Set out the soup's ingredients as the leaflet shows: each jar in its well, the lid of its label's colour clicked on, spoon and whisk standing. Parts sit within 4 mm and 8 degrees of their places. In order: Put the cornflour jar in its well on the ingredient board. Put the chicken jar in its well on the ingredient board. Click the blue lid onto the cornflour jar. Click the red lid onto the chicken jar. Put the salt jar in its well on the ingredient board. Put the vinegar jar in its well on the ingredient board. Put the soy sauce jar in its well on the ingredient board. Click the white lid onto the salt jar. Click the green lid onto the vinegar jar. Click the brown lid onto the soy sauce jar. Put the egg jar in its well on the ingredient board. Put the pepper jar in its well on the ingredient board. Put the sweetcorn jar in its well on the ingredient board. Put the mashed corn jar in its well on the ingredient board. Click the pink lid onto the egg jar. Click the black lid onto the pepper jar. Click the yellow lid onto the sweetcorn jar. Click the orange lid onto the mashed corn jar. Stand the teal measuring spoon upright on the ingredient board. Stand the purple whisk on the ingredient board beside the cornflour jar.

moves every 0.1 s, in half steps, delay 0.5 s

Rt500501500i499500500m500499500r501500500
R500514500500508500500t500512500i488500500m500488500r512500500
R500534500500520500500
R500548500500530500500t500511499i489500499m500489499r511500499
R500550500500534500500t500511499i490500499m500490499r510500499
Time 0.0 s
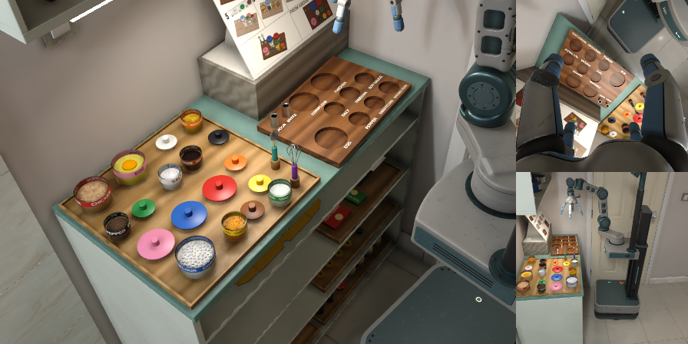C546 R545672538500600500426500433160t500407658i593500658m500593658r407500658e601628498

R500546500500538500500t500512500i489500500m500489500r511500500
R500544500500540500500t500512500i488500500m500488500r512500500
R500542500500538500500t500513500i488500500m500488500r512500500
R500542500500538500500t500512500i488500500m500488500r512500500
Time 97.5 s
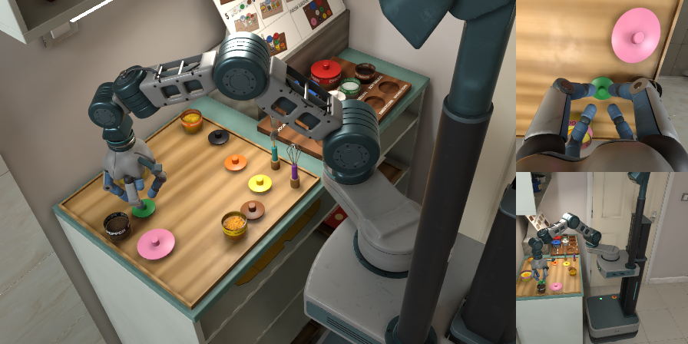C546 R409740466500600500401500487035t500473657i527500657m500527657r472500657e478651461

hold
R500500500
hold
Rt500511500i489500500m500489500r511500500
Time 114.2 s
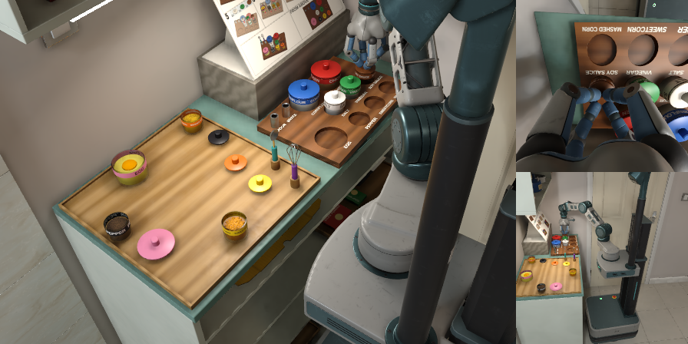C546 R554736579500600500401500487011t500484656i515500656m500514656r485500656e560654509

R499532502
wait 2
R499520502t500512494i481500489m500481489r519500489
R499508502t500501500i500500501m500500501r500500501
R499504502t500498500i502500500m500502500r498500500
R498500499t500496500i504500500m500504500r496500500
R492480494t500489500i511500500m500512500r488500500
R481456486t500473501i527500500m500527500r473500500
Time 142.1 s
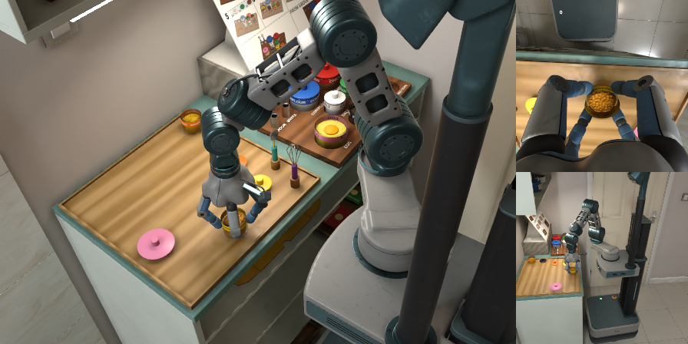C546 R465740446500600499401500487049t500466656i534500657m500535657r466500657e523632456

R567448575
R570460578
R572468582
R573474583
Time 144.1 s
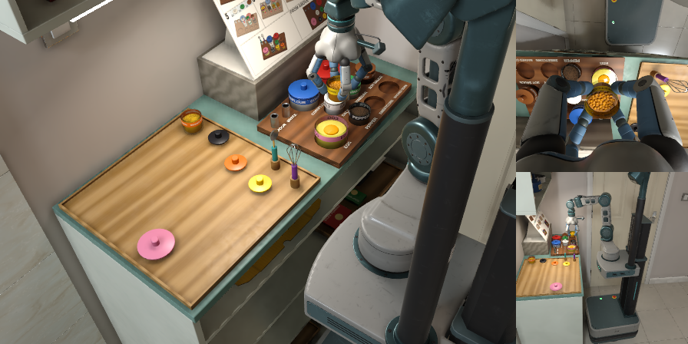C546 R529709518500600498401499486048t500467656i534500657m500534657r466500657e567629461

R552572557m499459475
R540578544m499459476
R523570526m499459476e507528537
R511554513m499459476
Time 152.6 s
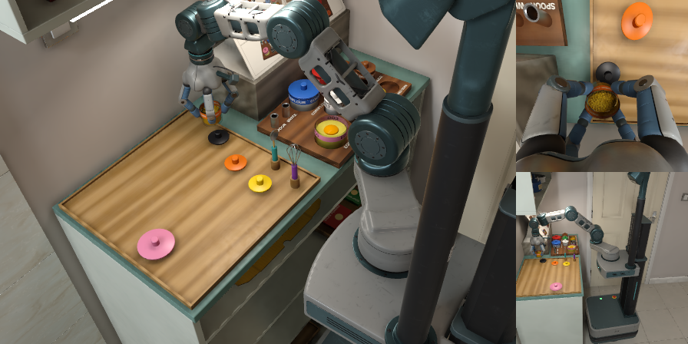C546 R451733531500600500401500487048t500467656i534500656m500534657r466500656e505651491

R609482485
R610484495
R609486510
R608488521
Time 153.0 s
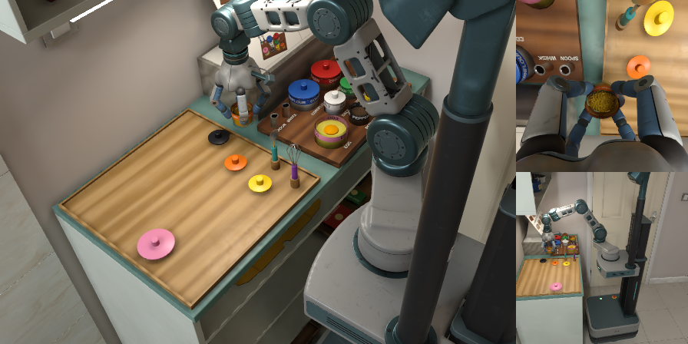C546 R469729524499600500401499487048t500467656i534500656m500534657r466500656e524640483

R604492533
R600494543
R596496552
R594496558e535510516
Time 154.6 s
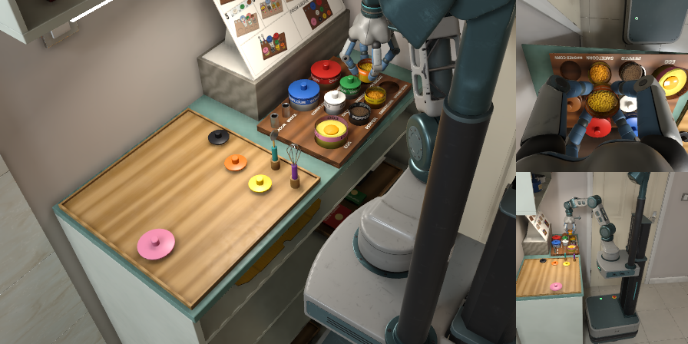C546 R554724556500600499401499487048t500467656i534500656m500534657r466500656e565638487

R504536505
R500516500
hold
hold
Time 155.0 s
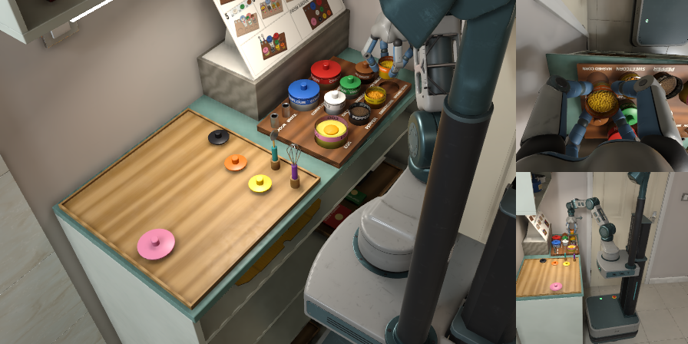C546 R569732566499600498401499487048t500467656i534500656m500534657r466500656e570645497

hold
R498506499
R498514499
R501518498
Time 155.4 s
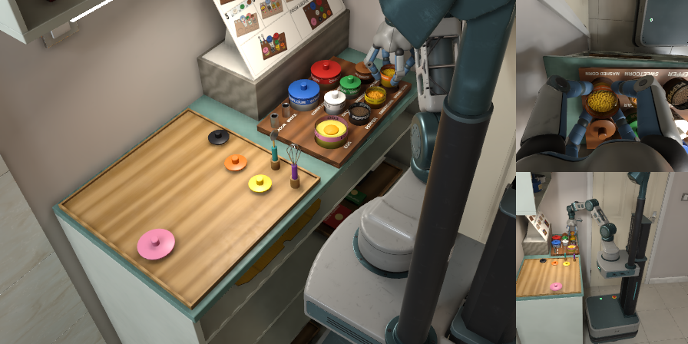C546 R570739567500600499401500487048t500467656i534500656m500534657r466500656e572649500

R501518498
R500520500
R498520499
R500514500
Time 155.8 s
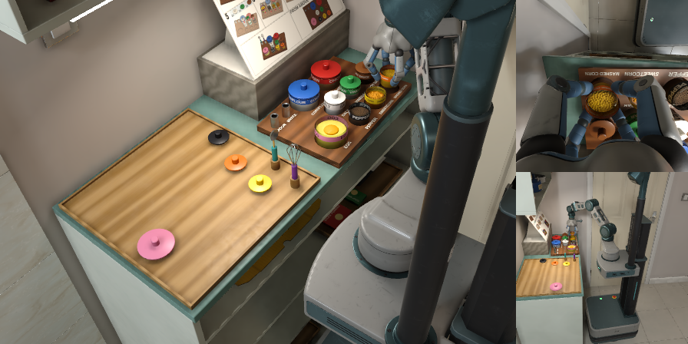C546 R570740567500600499401500487048t500467656i534500656m500534657r466500656e572649500

R500504500
hold
hold
Rt500512496i479500491m501478491r521500491
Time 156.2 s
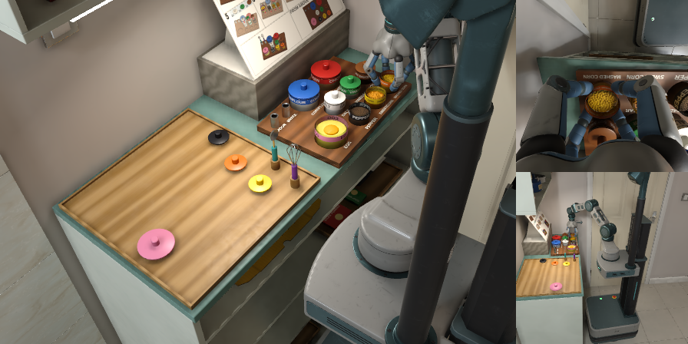C546 R570744567500600499401500487048t500467656i534500656m500534657r466500656e572650501

Rt500501500i501500500m500500501r501500500
R500500500t500498500i502500500m500502500r498500500
R500494500t500496500i504500500m500504500r496500500
R500474500t500494500i506500500m500506499r493500500
R497448498t500493501i506500501m500507500r493500500
R485424487t500495501m500505501
R467416474
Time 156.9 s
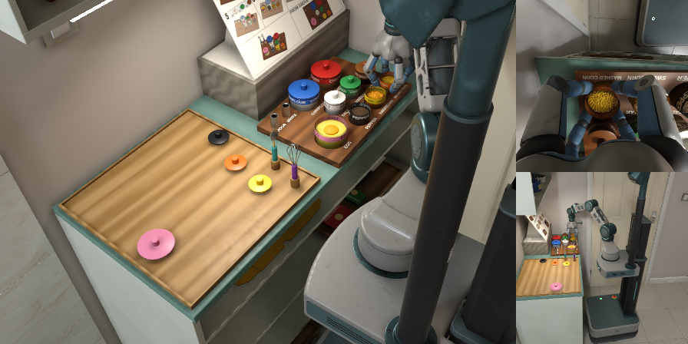C546 R570745567500600499401500487050t500466656i535500656m500535657r466500657e572651501

R444430455
R427452437i501500500
R417466430r500500501
R414474428e481470444
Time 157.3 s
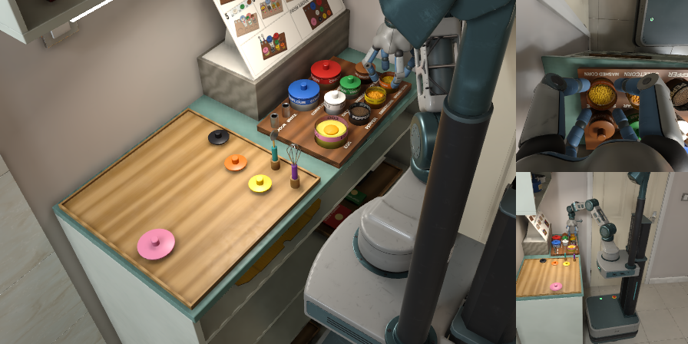C546 R569739567500600499401500487063t500459657i541500657m500541657r459500657e571649499

R412478427e484476447
R415478426
R415478426
R412478427
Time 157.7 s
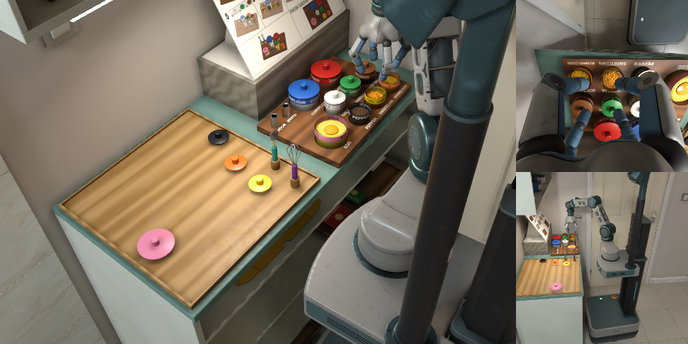C546 R557724556500600500401500487068t500457657i543500657m500544658r456500657e568640489

R412480427
R414480428
R414484428
R412486427
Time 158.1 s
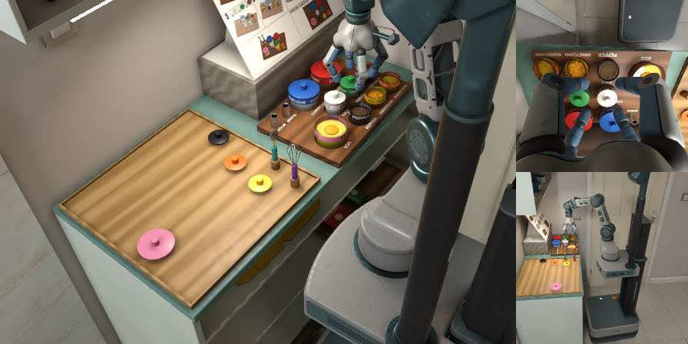C546 R539719541500600500401500487068t500457657i543500657m500544658r456500658e564634477

R412490427
R412494427
R412498427
R413502425
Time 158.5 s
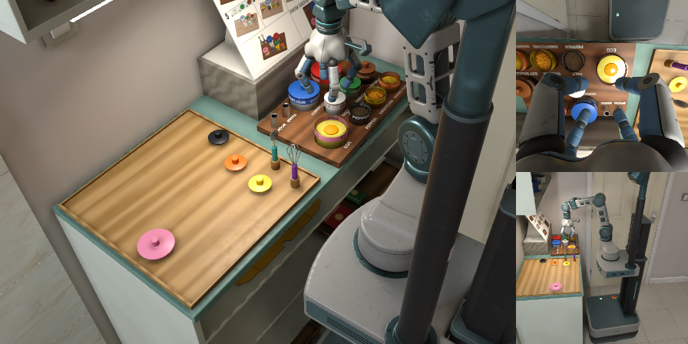C546 R521715525500600500401500487068t500457657i543500657m500544658r456500658e560630469

R412506427
R414510428
R414514428
R415518426
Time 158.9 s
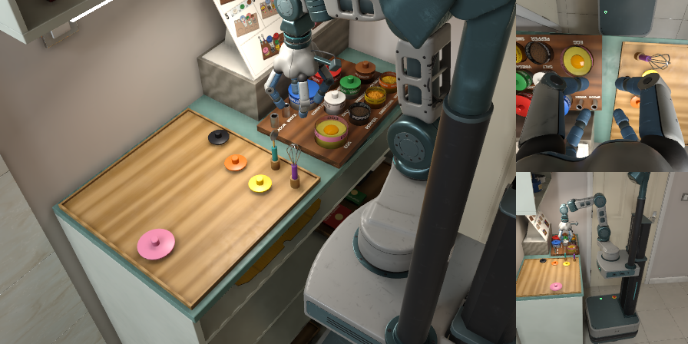C546 R503713510500600500401500487068t500457657i543500657m500544658r456500658e556629464

R414520428e440512504
R414520428
R417520427
R412520427
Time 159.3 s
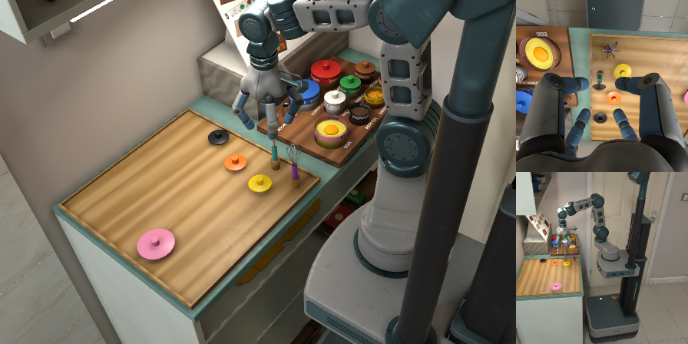C546 R484715494500600500401500487068t500457657i543500657m500544658r456500658e548629464

R412520427
R416520429
R416520429
R414520428
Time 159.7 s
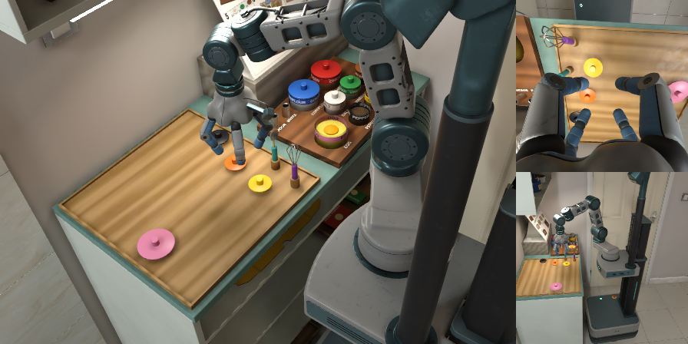C546 R467719479501600500401501487068t500457657i543500657m500544658r456500658e535631465

R415520426
R416522429
R417524430e423538469
R422528434e425540468
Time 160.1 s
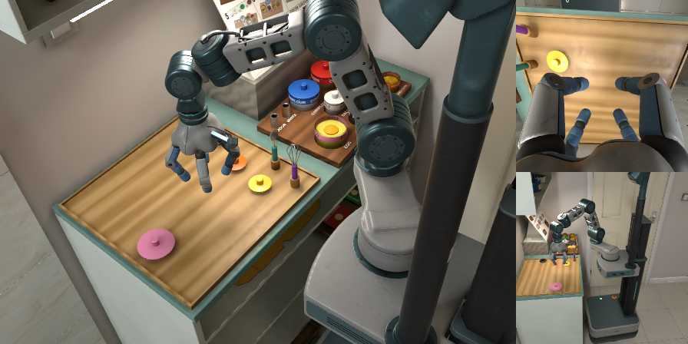C546 R451722465501600500401501487068t500457657i543500657m500544658r456500658e518633462

R445536453
R470540473
R489526492
hold
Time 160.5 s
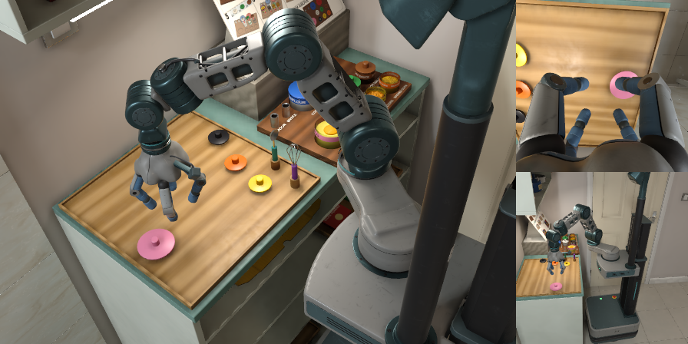C546 R433727450501600500401501487068t500457657i543500657m500544658r456500658e500638456

R500502500
hold
hold
R500516500
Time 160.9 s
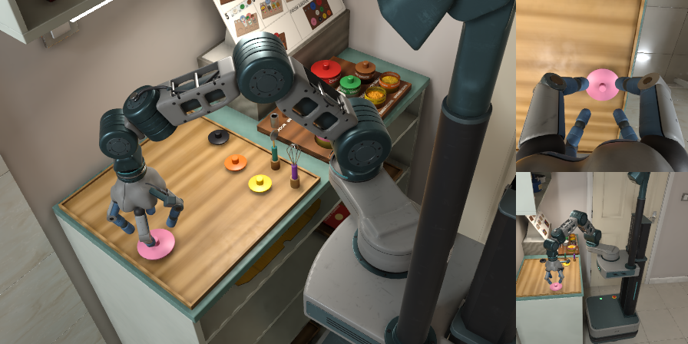C546 R420735439501600500401501487068t500457657i543500657m500544658r456500658e488645451

R500532500
R500540500
R502538501
R502532501
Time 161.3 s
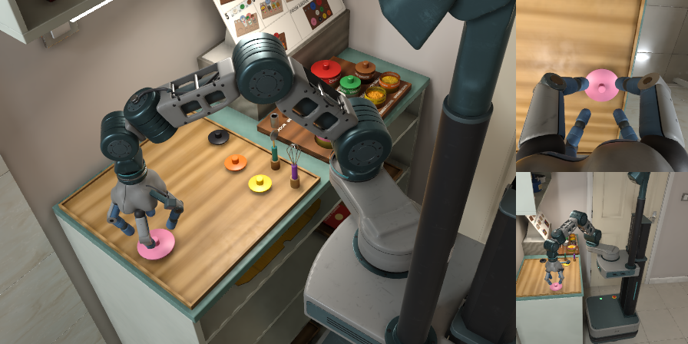C546 R420735439500600499401500487068t500457657i543500657m500544658r456500658e487646451

R500524500
R500514500
hold
hold
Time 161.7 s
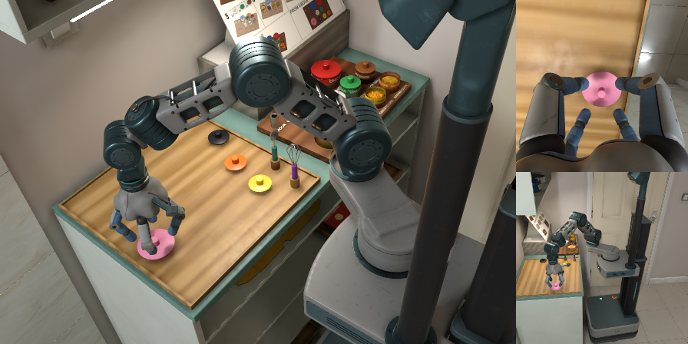C546 R420741439500600499401500487068t500457657i543500657m500544658r456500658e486647450

hold
Rt500511500i488500500m500487500r513500500
hold
Rt500512500i488500500m500487500r513500500
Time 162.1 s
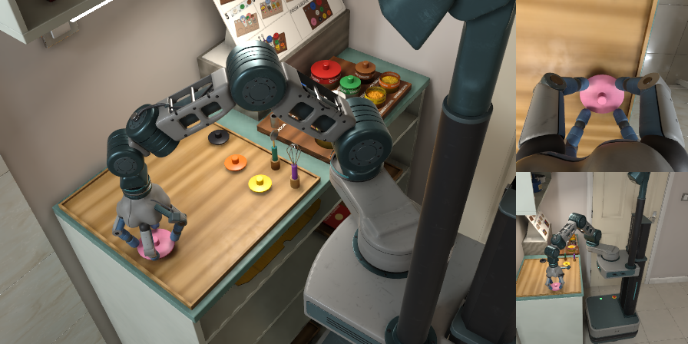C546 R420746439500600499401500487068t500457657i543500657m500544658r456500658e484649450

Rt500512500i488500500m500487499r513500499
Rt500512500i488500500m500487500r513500500
Rt500512500i488500500m500487500r513500500
Rt500503499i495500498m500495498r505500498
Rt500512494i482500491m500482491r518500491
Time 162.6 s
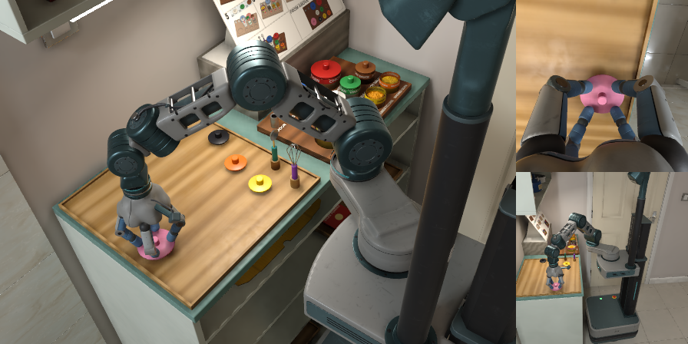C546 R420746439500600499401500487048t500467657i534500658m500533658r467500658e484649450

Rt500503499i495500498m500495498r505500498
Rt500512495i483500492m500482491r518500491
Rt500521489i470500481m500469480r531500480
Rt500525483i463500473m500463472r537500472
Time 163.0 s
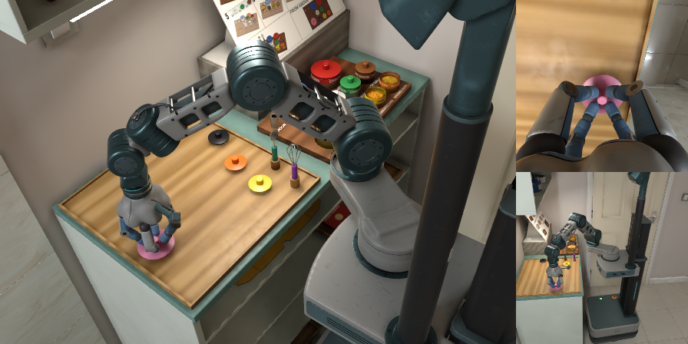C546 R420746439500600499401500487019t500481658i521500658m500519658r481500658e484649450

Rt500524485i465500475m500465474r535500474
Rt500523485i466500475m500466475r534500475
R503488502t500522486i466500476m500467476r533500476
R510466510i467500476
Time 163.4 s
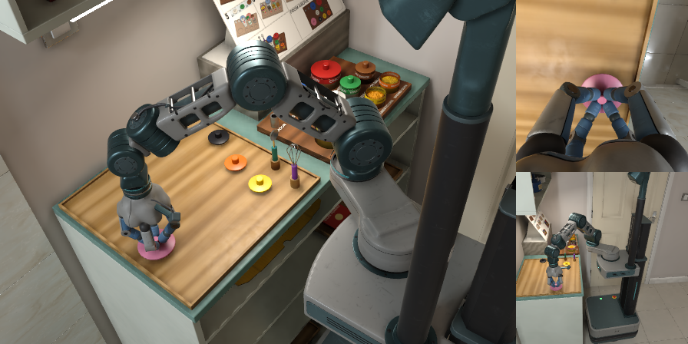C546 R420746439500600499401500487012t500484656i517500656m500515656r485500656e484649450

R525446523
R546436543
R561436556
R569442565
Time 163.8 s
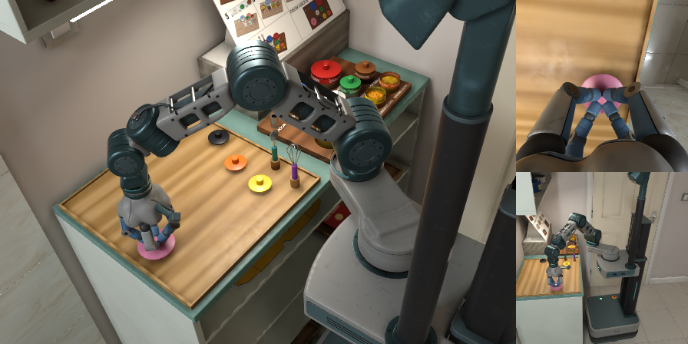C546 R420746439500600499401500487011t500484656i516500656m500514656r486500656e484649450

R570448568
R570450568
R571450569
R574452568
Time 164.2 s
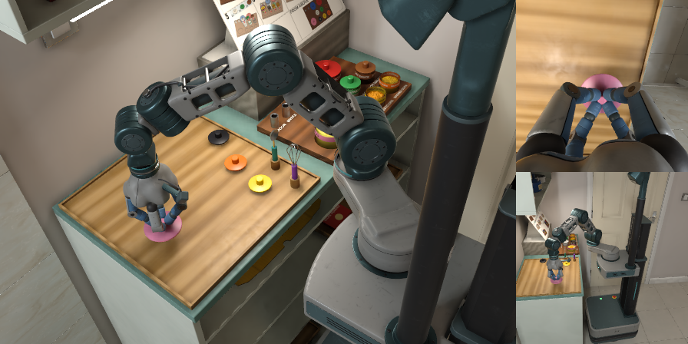C546 R427735446499600499401499487011t500484656i516500656m500514656r486500656e492643453

R576456569
R577460568
R580466567
R582472567
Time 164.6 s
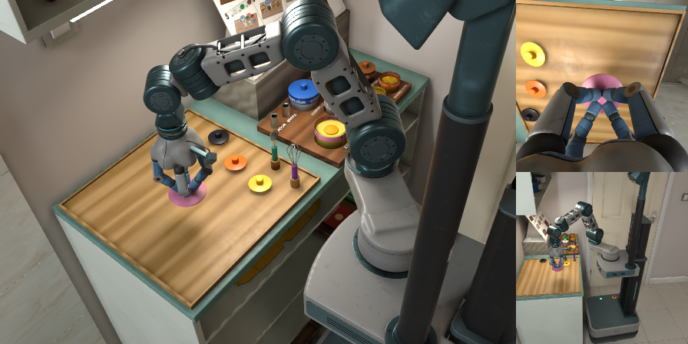C546 R440725458499600499401499487011t500484656i516500656m500514656r486500656e508636460

R586478565
R588484563
R589490562
R591496561
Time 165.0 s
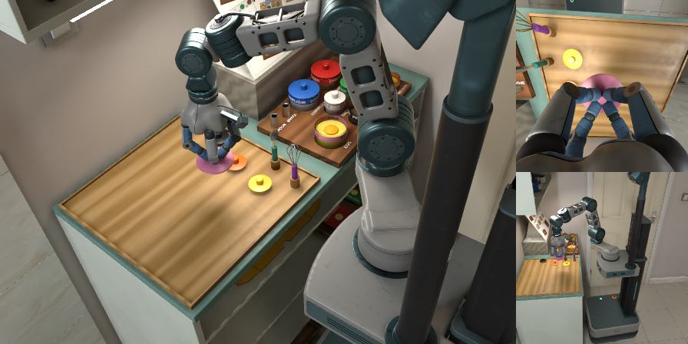C546 R458715474499600499401499487011t500484656i516500656m500514656r486500656e525631464

R593502560
R594508558
R592512557
R593516555
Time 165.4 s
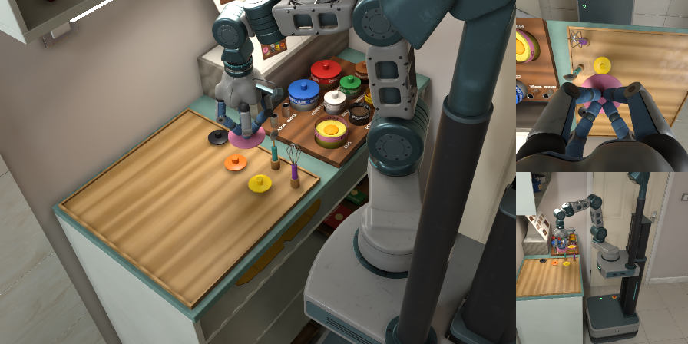C546 R473711486499600499401499487011t500484656i516500656m500514656r486500656e540629464

R592524554e538504498
R590532553
R585544549
R573558546
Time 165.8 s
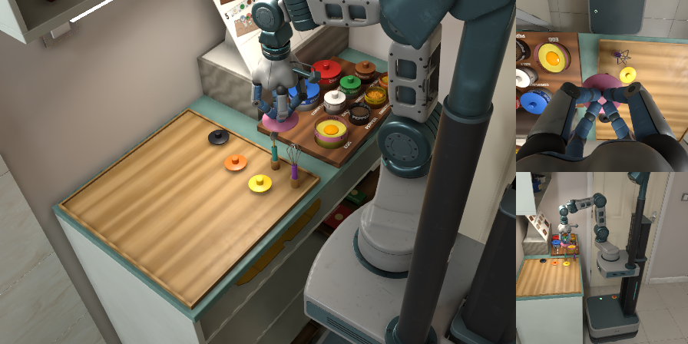C546 R495711500499600499401499487011t500484656i516500656m500514656r486500656e553628463

R554562534
R533558519
R513542507
hold
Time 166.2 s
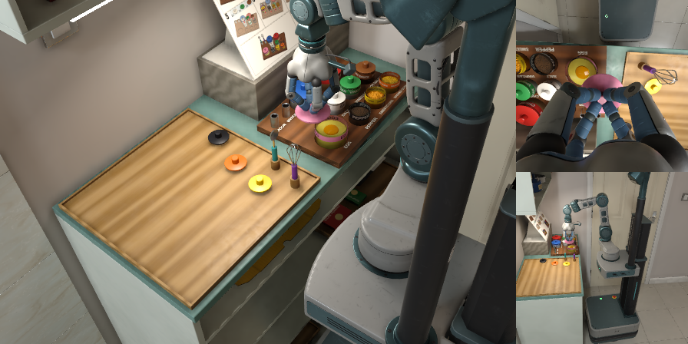C546 R513716511500600499401500487011t500484656i516500656m500514656r486500656e561629462

R500502500
hold
hold
R498506499
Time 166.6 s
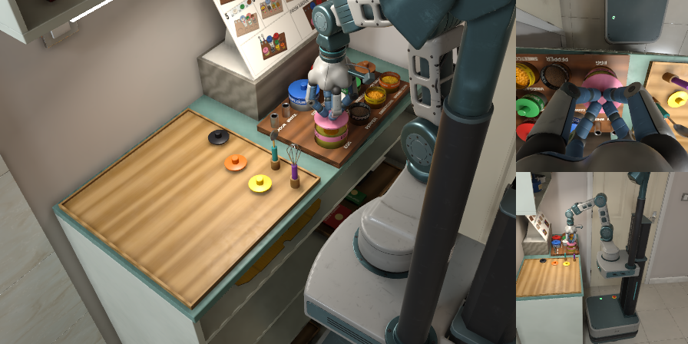C546 R525730518500600499401500487011t500484656i516500656m500514656r486500656e561630466

R497512500
R497518500
R500518500
R500518500
R500518500
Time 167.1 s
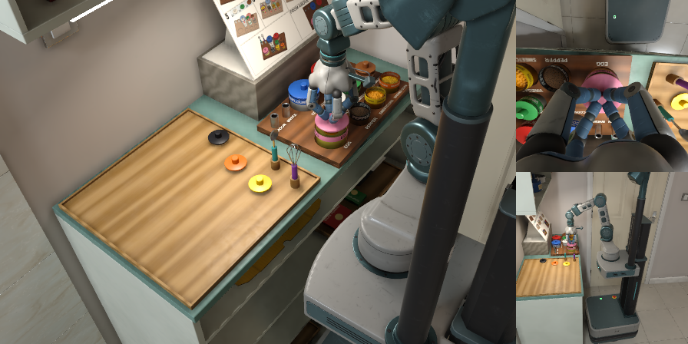C546 R525731518500600499401500487011t500484656i516500656m500514656r486500656e561630467

R498520499
R500524500
Rt500523486i466500476m500466475r534500475
Rt500523485i465500474m500465473r535500473
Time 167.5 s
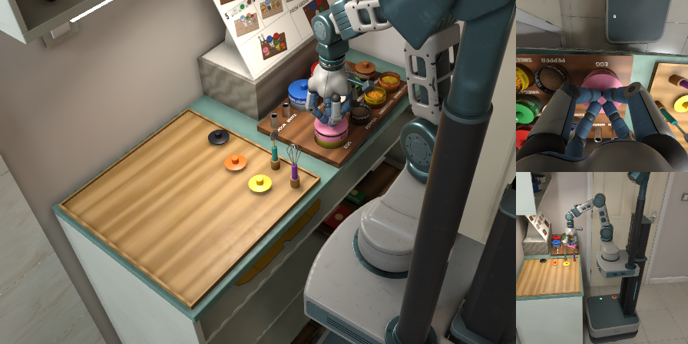C546 R525734518500600499401500487011t500484656i516500656m500514656r486500656e560631468

hold
hold
R500514497t500513494i481500489m500481489r519500489
R500508497t500500501i500500501m500500501r500500501
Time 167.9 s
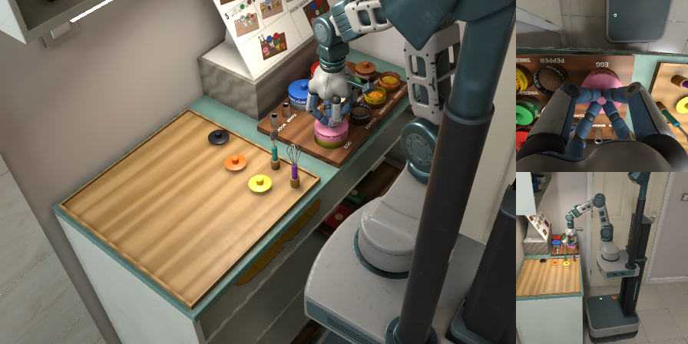C546 R525735518500600500401500487011t500484655i516500655m500514655r486500655e559631469

R500504497t500498500i502500500m500502500r498500500
R498500499t500496500i504500500m500504500r496500500
R498482499t500492500i508500500m500509500r491500500
R493460500t500491501i509500501m500511501r489500501
R473454503t500494501i506500501m500508501
R448466504i503500501r496500501
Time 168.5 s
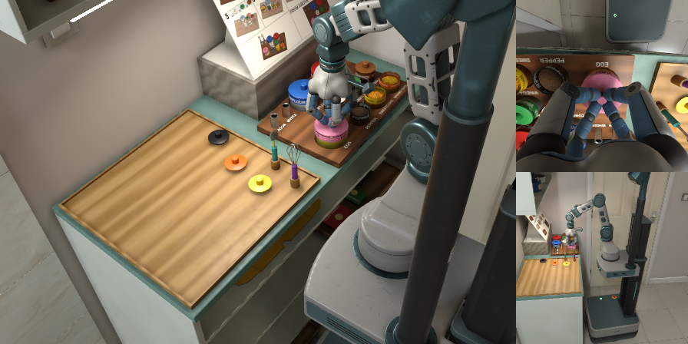C546 R525735518500600500401500487012t500483656i517500656m500515656r485500656e560631469

R420486509
R403500511
R395506513
R393506511
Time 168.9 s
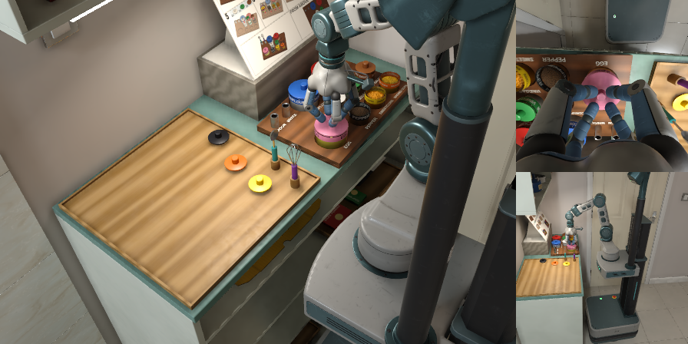C546 R524731518500600500401500487028t500475656i524500656m500523656r477500656e560630467

R394506510i501500500e431522534
R394506510e429526533
R394506510
R393506511
